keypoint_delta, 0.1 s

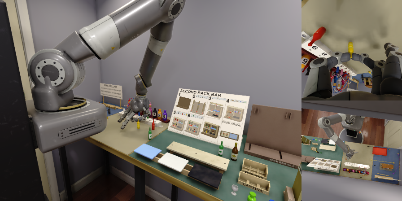R -80 357 888, -14 94 31, -91 0 -42, 0, tips 0 -14 157, 30 101 174, 0 8 160, -30 104 173. Base. Camera 1275, 0 25 97, 100 -1 0

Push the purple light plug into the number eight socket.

R500507500500499500500499500t500514492i500496502m500476483r500504497 B500500500
